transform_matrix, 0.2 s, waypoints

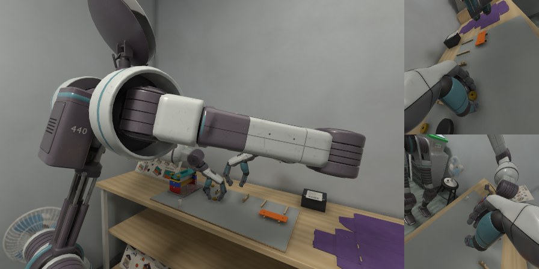R 594 -135 177, 0 0 -100, -38 93 0, 31, tips 21 32 153, 34 83 155, 9 84 154. L 641 31 29, 0 0 -100, -64 77 0, 32, tips 21 -32 153, 33 -84 154, 9 -84 154. Camera -242 -659 550, 73 67 -14, 68 -73 4
right matrix: -0.927 -0.376 0.002 0.594 -0.376 0.927 0.002 -0.135 -0.003 0.001 -1.000 0.177; gripper: 0.031; thumb: 0.021 0.032 0.153; index: 0.034 0.083 0.155; middle: 0.009 0.084 0.154
left matrix: -0.771 -0.637 0.005 0.641 -0.637 0.771 0.003 0.031 -0.006 0.000 -1.000 0.029; gripper: 0.032; thumb: 0.021 -0.032 0.153; index: 0.033 -0.084 0.154; middle: 0.009 -0.084 0.154

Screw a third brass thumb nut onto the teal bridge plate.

right thumb: 0.022 0.032 0.153
left matrix: -0.771 -0.637 0.005 0.641 -0.637 0.771 0.003 0.031 -0.006 -0.001 -1.000 0.029; gripper: 0.025; thumb: 0.021 -0.036 0.153; index: 0.033 -0.080 0.154; middle: 0.009 -0.080 0.154
